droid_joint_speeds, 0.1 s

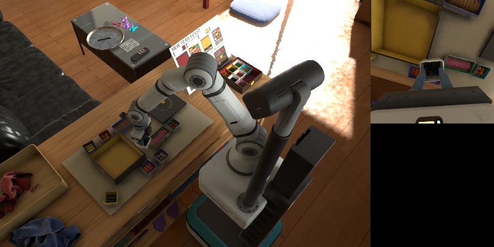R joints -33 28 115 0 36 7, 460 256 141, 0 1 -100, 42 -91 0, 34. Torso joints 494. Base. Camera -212 643 1308, 42 -41 -81, -70 -71 0

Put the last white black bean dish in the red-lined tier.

[0.46, -0.21, 0.38, -0.05, -0.18, -0.31, 0.66, 0.000, 0.000, 0.000, 0.00]
